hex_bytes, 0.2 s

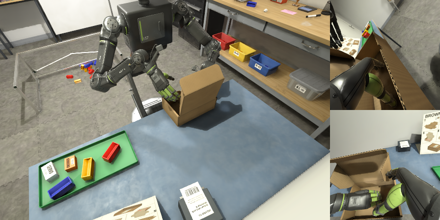R 27 569 662, 66 70 25, 20 16 -97, 96, tips 15 -12 123, 20 106 124, 4 106 125, -12 107 121, -28 104 102. L 130 747 720, 10 97 -21, 87 2 50, 96, tips 13 13 122, 19 -105 124, 2 -107 125, -13 -107 121, -28 -104 103. Base. Camera 760, -3 74 67, 100 4 0

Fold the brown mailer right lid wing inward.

92289F8D474679D87A0008008008008097F48058008008008008008008008008008028057FE800800800136800800800800800800800800800800800800800800800800800800
